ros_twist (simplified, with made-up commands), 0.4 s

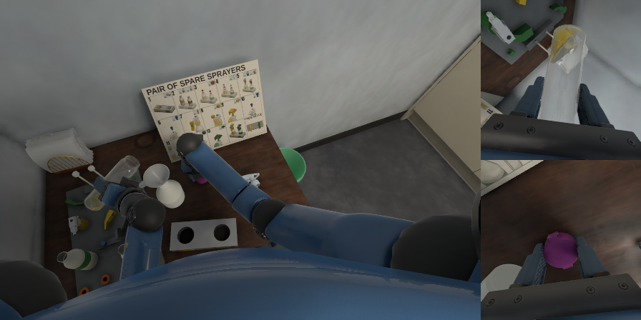R 468 106 28, 1 -1 -100, 2 -100 1, 49. L 376 337 221, 57 68 -46, -4 58 81, 52. Base. Camera 94 -6 830, 47 -5 -88, -10 -100 0

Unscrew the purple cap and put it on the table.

right_twist: {linear: {x: 0.000, y: -0.002, z: -0.023}, angular: {x: 0.00, y: 0.00, z: 0.00}}
right_gripper: {position: 0.039}
left_twist: {linear: {x: -0.069, y: -0.043, z: -0.032}, angular: {x: 0.29, y: -0.24, z: 0.43}}
left_gripper: {position: 0.042}
cmd_vel: {linear: {x: 0.000, y: 0.000}, angular: {z: 0.000}}
